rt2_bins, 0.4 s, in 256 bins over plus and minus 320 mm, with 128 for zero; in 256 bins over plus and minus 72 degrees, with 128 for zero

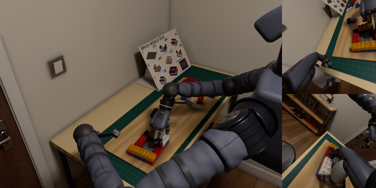R 440 67 59, -4 0 -100, -18 98 1, 58, tips 15 8 125, 24 81 125, 6 81 125, -10 43 56, -22 41 51. L 560 342 106, 0 0 -100, -76 65 0, 42, tips 15 -18 124, 23 -75 125, 7 -75 125, -10 -40 66, -21 -39 60. Camera -77 727 852, 58 -60 -55, -73 -68 -4

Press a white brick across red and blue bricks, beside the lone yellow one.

0 128 128 125 128 128 128 141 128 128 128 128 128 128 128 128 128 128 128 128 128 128 128 128 128 128 128 128 128 144 128 128 128 128 128 128 128 128 128 128 128 128 128 128 128
